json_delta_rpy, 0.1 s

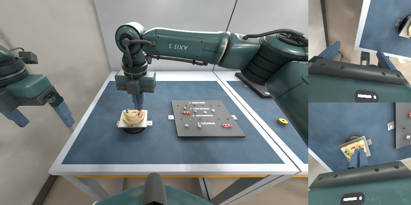R 420 53 82, -1 0 -100, -14 -99 0, 4. L 311 277 124, 0 0 -100, 0 -100 0, 110. Base. Head 0 40. Camera 114 0 352, 77 0 -64, 0 -100 0

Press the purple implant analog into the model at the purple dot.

{"right": {"position": {"x": 0.1, "y": 0.5, "z": -0.5}, "grip": 0.00}}
